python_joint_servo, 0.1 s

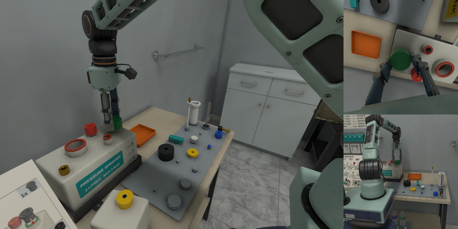R joints -15 45 -27 71 21 68 137, 635 -3 944, 1 1 -100, -50 87 1, 52. Torso joints 313. Base. Camera 224 315 1232, 44 -76 -47, -86 -51 3
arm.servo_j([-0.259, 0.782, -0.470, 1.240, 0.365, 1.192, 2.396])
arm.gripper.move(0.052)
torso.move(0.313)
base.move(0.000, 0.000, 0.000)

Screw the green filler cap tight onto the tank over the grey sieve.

arm.servo_j([-0.255, 0.787, -0.469, 1.231, 0.370, 1.203, 2.406])
arm.gripper.move(0.041)
